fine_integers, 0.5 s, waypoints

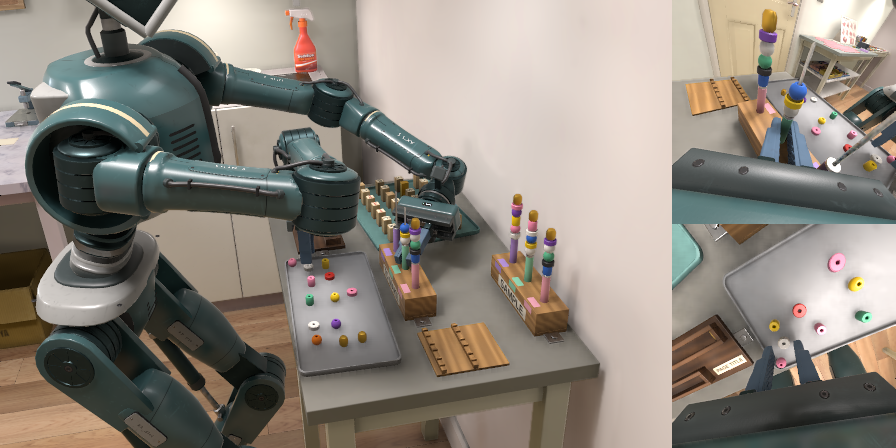R 293 42 841, 0 0 -100, -5 -100 0, 28. L 472 -27 866, -44 -83 -34, -89 47 0, 11. Base. Camera 423 -1051 1478, -6 88 -47, 100 4 -6
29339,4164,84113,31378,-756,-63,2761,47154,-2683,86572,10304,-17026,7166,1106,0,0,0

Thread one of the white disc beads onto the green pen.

29255,4176,81716,31381,-754,-62,2761,47148,-2672,86580,10306,-17024,7159,7,-9,-11,0
